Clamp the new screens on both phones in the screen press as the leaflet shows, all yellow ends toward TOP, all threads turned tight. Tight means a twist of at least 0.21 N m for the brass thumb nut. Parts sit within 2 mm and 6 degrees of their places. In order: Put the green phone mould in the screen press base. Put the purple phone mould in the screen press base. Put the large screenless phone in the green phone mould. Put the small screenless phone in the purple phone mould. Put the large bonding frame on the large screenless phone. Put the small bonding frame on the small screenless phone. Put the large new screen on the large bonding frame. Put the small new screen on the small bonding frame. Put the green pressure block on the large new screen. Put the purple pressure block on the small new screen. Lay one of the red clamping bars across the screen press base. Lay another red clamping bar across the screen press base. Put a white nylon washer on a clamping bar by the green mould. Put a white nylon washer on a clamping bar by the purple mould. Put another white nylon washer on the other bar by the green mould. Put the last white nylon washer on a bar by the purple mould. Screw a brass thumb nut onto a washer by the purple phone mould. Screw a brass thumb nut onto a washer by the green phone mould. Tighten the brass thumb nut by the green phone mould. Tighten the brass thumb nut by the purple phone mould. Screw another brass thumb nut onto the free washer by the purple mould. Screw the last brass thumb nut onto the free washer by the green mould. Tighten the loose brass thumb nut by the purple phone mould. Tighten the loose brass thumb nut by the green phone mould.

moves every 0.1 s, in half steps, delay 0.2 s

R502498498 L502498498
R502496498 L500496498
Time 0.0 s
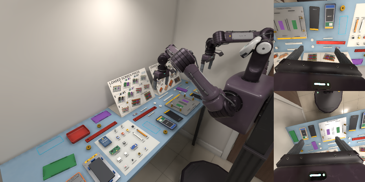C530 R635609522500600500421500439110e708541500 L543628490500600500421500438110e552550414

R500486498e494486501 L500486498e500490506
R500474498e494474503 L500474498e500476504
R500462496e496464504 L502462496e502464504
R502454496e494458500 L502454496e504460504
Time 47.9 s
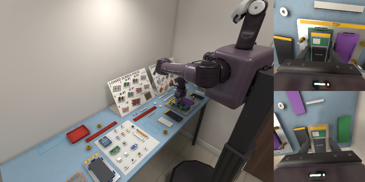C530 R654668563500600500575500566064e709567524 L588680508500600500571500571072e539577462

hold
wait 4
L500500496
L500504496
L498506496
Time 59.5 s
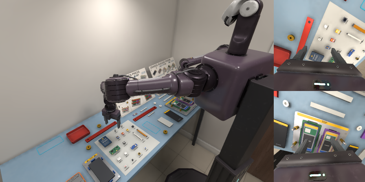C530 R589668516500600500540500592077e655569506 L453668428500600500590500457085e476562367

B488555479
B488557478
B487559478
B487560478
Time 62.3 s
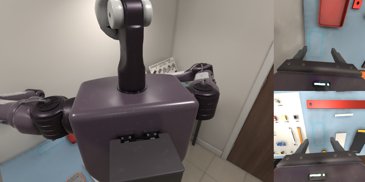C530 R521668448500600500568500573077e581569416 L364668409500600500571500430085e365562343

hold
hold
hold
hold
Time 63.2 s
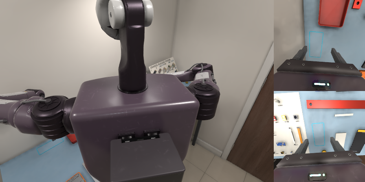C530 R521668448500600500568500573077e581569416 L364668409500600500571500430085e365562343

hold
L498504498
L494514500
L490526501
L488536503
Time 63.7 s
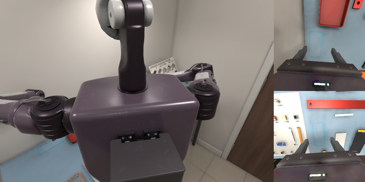C530 R521668448500600500568500573077e581569416 L363669409500600500571500430085e366563344

L488548501
L490554501
L494548500
L500538500
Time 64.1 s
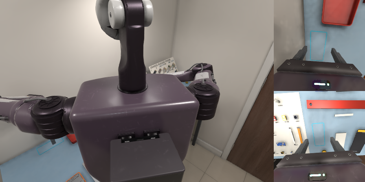C530 R521668448500600500568500573077e581569416 L360680410500600500571500430085e367566350

L502528498
L500516498
L502508498e504512504
L502504498
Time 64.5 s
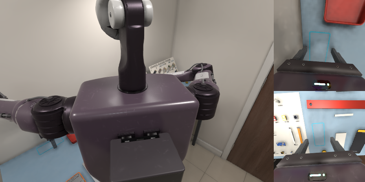C530 R521668448500600500568500573077e581569416 L360687410500600500571500430085e368569353

L502502496500500500487
hold
hold
hold
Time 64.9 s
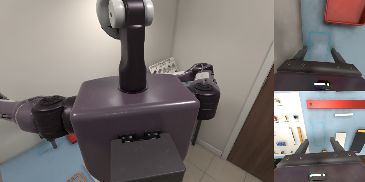C530 R521668448500600500568500573077e581569416 L360687410500600500571500430080e368570353

hold
hold
hold
L502502498500500500493
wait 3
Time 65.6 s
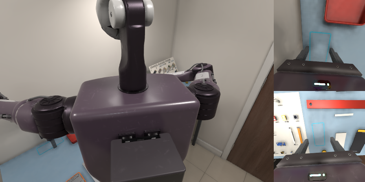C530 R521668448500600500568500573077e581569416 L360687410500600500571500430072e368570353

hold
L502502496
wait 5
R502506498
R502516496
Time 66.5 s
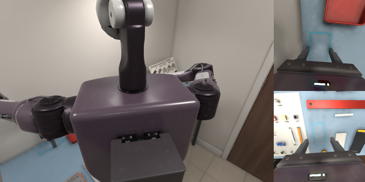C530 R521668448500600500568500573077e581569416 L360687410500600500571500430068e368570353

R500528496
R500540496
R502552496
R502556494
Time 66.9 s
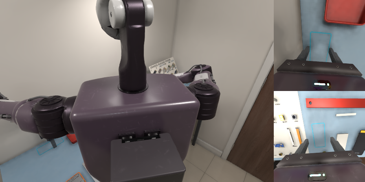C530 R521674447500600500568500573077e580572416 L360687410500600500571500430068e368570353

R500550496
R500540498
R502528498
R502516498
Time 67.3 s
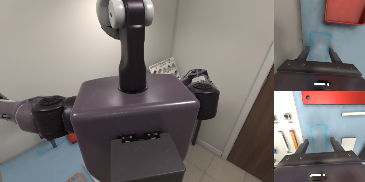C530 R521685447500600500568500573077e577578416 L360687410500600500571500430068e368570353

R502508498
R502504498
R502504498500500502487
hold
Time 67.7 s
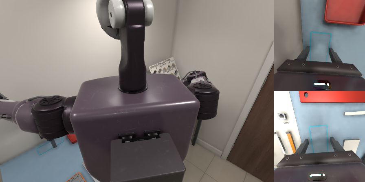C530 R521687447500600500568500573077e576579416 L360687410500600500571500430068e368570353

R502504498500500500500
hold
hold
hold
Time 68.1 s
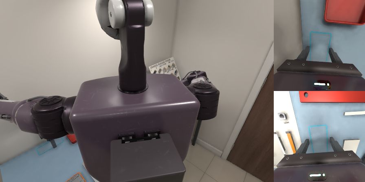C530 R521687447500600500568500573064e576579416 L360687410500600500571500430068e368570353

R500504496500500500493
hold
hold
R502504498
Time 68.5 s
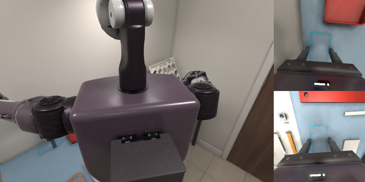C530 R521687447500600500568500573060e576579416 L360687410500600500571500430068e368570353

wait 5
R502496498 L502492498
R502484498 L502478498
R502462498 L502456500
R504446496 L504440496
R508438495 L512432497500498500500
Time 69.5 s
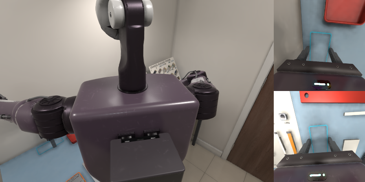C530 R521685447500600500568500573060e578577416 L360684410500600500571500430068e367568350

R515436491 L522432498500494500500
R529446488 L538448503500490500500
R542462483 L556466505500488500500
R548480480 L576482508500484500500
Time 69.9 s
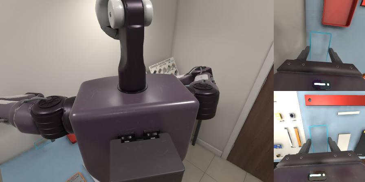C530 R523671446500600500568500573060e584571414 L363670410500600501573500432068e366564344

R548492480 L586494509500480500500
R538498483 L590498507498478500500
R523498488 L588498507500478500500e509500541
R511500493 L588500507500480500500e512500545
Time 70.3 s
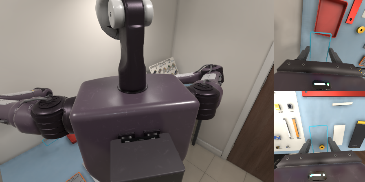C530 R533668442500600500568500573060e593569409 L380667412500600500582500442068e366564348

L590500507500480498500e514502547
Re496494504 L588500507500480498500
L588498509500478500500
L590498507500478500500
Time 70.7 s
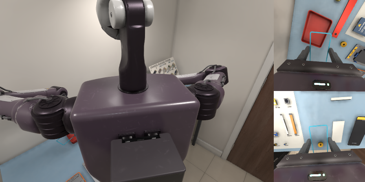C530 R534668441500600500568500573060e594569409 L397667414500600500589500455068e368564354

L590498507500480500500
L588498507500480500500
L588500507500478500500
L588498509502478500500
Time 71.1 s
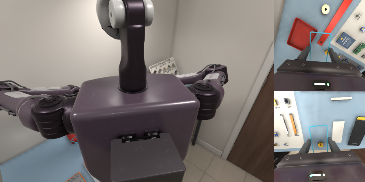C530 R534668441500600500568500573060e594568409 L416667416500600500595500470068e373566366

L588498507500480500500
L588498507500480500500
L588500507500478500500e554512557
L588500507500478500500e558508555
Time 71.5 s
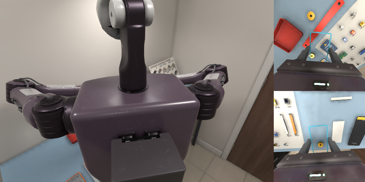C530 R535668441500600500568500573060e594568409 L438667419500600500599500488068e384570381

L588498507500480500500
L588498507502480498500e570504550
L586500507502478498500e574492548
L584498507500478500500e575500542
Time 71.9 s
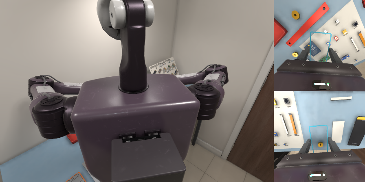C530 R535668441500600500568500573060e594568409 L458667421500600500600500504068e398571393

L586498507500480500500e579510537
L586498507500480500500e580494533
L584498507500480500500e580496527
L576498506502482498500e569508518
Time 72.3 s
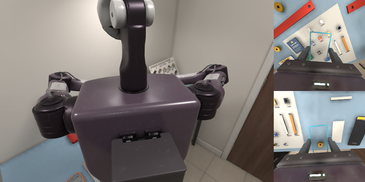C530 R535668441500600500568500573060e594568409 L478667423500600500598500520068e416571401

L562500503502484498500e561510513
L542498503500488500500
L526498502500494500500
hold
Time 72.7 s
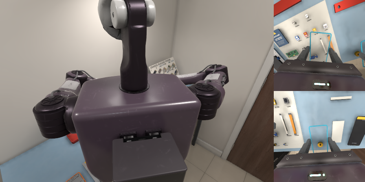C530 R535668441500600500568500573060e594568409 L494667425500600500594500533068e429572404

hold
L498498496
hold
hold
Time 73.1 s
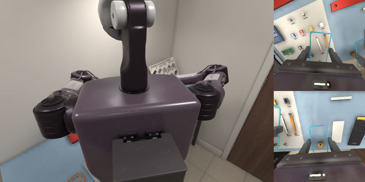C530 R535668441500600500568500573060e594568409 L496667425500600500594500535068e430572405

L498498498500498500500
hold
L498500498
hold
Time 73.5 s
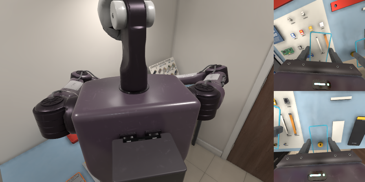C530 R535668441500600500568500573060e594568409 L496667425500600500593500536068e430572405

hold
hold
hold
L498498498 B501496502
B502490504
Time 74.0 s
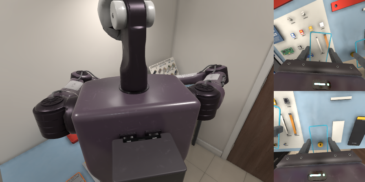C530 R535668441500600500568500573060e594568409 L496667425500600500593500536068e431572405

R500498498 B504485506
B505480507
B506475509
B507470512
